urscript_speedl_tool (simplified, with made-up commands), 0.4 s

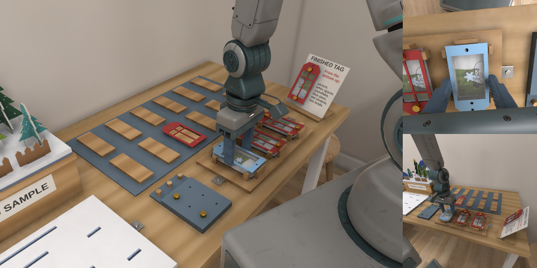R 84 457 575, 0 100 0, -65 0 -76, 56. Base. Camera 496, 0 58 82, 100 -1 0

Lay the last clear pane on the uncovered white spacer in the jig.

speedl(in_tool([-0.001, -0.001, 0.015, 0.00, 0.00, 0.00]), a=5)
rq_move(130)
set_base([0.000, 0.000, 0.000])
